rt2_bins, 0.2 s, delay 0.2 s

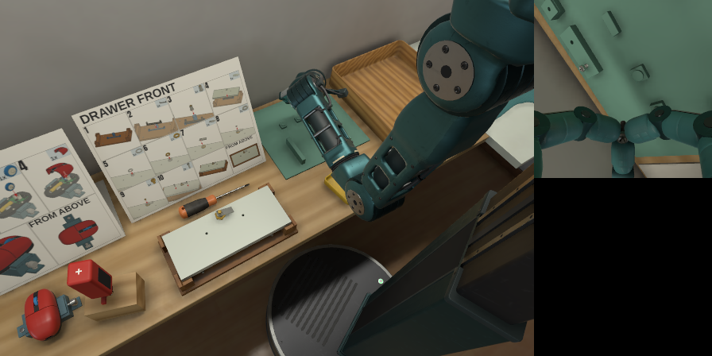R 417 -267 96, 34 -28 -90, 2 96 -29, 5, tips 0 -11 136, 9 5 136, -9 5 136. Base. Camera 103 384 831, 28 -45 -85, -82 -57 3

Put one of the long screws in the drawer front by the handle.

0 120 168 130 131 131 139 255 128 128 128 128 128 128 128 128 128 128 128 128
